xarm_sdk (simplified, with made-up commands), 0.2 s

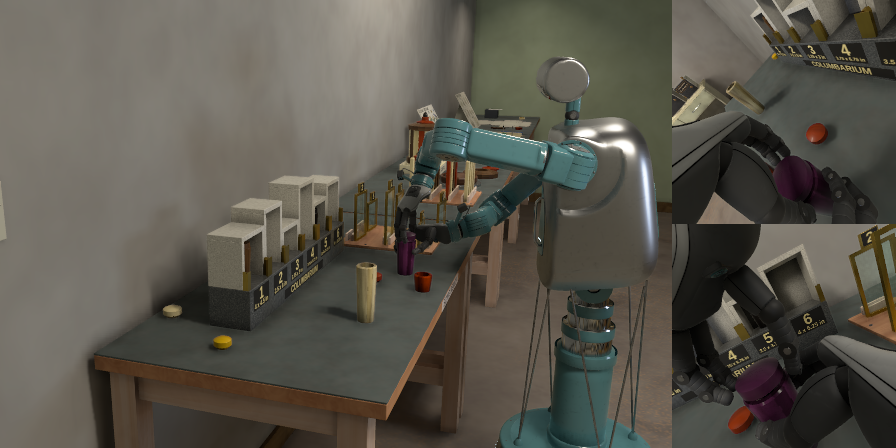R 501 182 62, 39 84 -38, 91 -42 0, 44, tips 15 16 124, 21 75 125, 4 76 125. L 501 187 104, 0 0 -100, -16 -99 0, 59, tips 15 -10 125, 22 -83 125, 4 -84 125. Base. Camera 94 2041 612, 30 -92 -25, -95 -32 1
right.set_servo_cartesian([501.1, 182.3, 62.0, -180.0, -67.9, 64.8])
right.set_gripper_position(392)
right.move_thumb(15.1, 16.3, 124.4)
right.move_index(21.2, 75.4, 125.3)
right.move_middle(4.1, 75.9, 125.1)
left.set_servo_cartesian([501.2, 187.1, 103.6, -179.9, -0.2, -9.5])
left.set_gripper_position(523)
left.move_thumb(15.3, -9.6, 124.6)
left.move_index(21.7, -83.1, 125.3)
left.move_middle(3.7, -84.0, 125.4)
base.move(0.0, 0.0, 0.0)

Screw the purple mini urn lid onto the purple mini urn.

right.set_servo_cartesian([501.2, 182.3, 61.8, -180.1, -67.9, 64.9])
right.set_gripper_position(259)
right.move_thumb(15.4, 32.5, 122.1)
right.move_index(20.3, 64.7, 123.4)
right.move_middle(4.3, 70.4, 124.0)
left.set_servo_cartesian([501.2, 187.1, 103.5, -179.9, -0.2, -10.0])
left.set_gripper_position(434)
left.move_thumb(15.3, -15.5, 124.6)
left.move_index(20.7, -78.1, 125.3)
left.move_middle(3.7, -79.0, 125.4)
base.move(0.1, 0.3, 0.0)
